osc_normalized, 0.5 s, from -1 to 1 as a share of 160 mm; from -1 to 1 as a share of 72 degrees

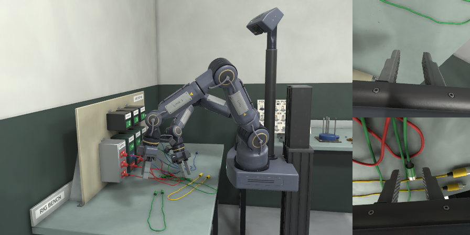R 381 64 36, -33 15 -93, -42 -91 0, 34. L 488 427 163, 20 9 -98, -42 91 0, 34. Base. Camera 137 1500 574, 20 -97 -16, -98 -20 -2

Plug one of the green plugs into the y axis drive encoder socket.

[-0.041, 0.019, -0.112, 0.000, 0.005, 0.010, 1.00, 0.000, 0.000, 0.000, 0.000, 0.000, 0.000, 0.38, 0.000, 0.000, 0.000]
